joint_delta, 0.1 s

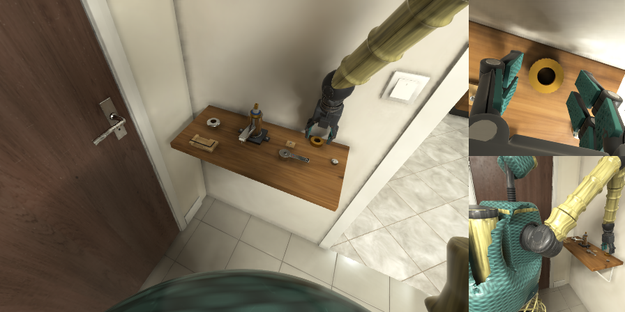R joints 144 17 -1 113 -48 -24 60, 719 -368 51, 19 -12 -97, -50 -86 1, 66. Torso joints 598. Base. Head -4 47. Camera 130 -6 586, 68 -5 -73, -7 -100 0

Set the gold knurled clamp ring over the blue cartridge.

R496498499499500504501500 B500500500 E500500
